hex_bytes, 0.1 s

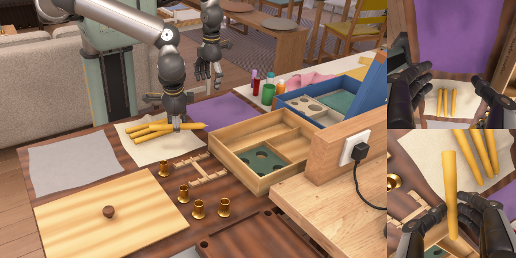R -50 596 930, 4 96 28, -5 -27 96, 16, tips 0 -16 145, 23 18 146, 0 17 146, -23 17 146. L 61 550 1159, 0 100 0, 50 0 -86, 70, tips 0 45 145, 23 -42 147, 0 -42 147, -23 -42 147. Base. Camera 1505, 0 55 84, 100 0 0

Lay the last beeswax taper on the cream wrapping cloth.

842838811819842747FEB80080080080080080080080080080080080080080080080080080071C800800800800800800800800800800800800800800800
